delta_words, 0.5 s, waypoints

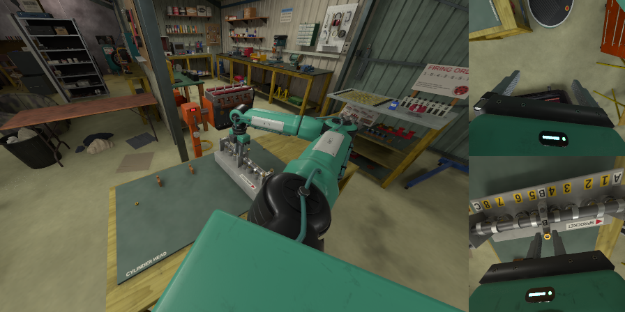R 24 488 646, 0 100 0, 58 0 -82, 22. L -419 95 -222, 1 100 0, 17 -1 -98, 110. Base. Head -66 38. Camera 669, 0 62 78, 100 0 0

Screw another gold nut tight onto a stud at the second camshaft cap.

R right 0 ccw 64 L near 1 B500500500 E500500
